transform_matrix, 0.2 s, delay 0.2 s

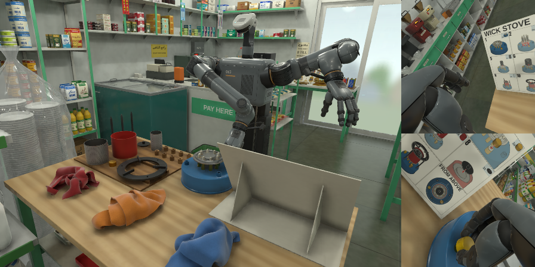R 506 179 102, 2 -15 -99, 99 15 0, 20, tips 17 28 123, 25 63 125, 6 66 125, -14 43 56. L 398 522 332, 0 0 -100, -70 -71 0, 96, tips 17 13 122, 29 -106 123, 6 -107 125, -18 -107 121. Camera 1417 636 579, -78 -53 -33, -57 82 2
right matrix: -0.144 0.989 0.018 0.506 0.978 0.145 -0.152 0.179 -0.153 -0.004 -0.988 0.102; gripper: 0.020; thumb: 0.017 0.028 0.123; index: 0.025 0.063 0.125; middle: 0.006 0.066 0.125; ring: -0.014 0.043 0.056
left matrix: 0.711 -0.703 -0.001 0.398 -0.703 -0.711 0.003 0.522 -0.002 -0.001 -1.000 0.332; gripper: 0.096; thumb: 0.017 0.013 0.122; index: 0.029 -0.106 0.123; middle: 0.006 -0.107 0.125; ring: -0.018 -0.107 0.121

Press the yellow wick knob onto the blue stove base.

right matrix: -0.144 0.989 0.018 0.506 0.978 0.145 -0.152 0.179 -0.153 -0.004 -0.988 0.094; gripper: 0.004; thumb: 0.018 0.044 0.119; index: 0.024 0.055 0.122; middle: 0.006 0.058 0.122; ring: -0.013 0.043 0.056
left matrix: 0.711 -0.703 -0.001 0.399 -0.703 -0.711 0.003 0.522 -0.003 -0.001 -1.000 0.332
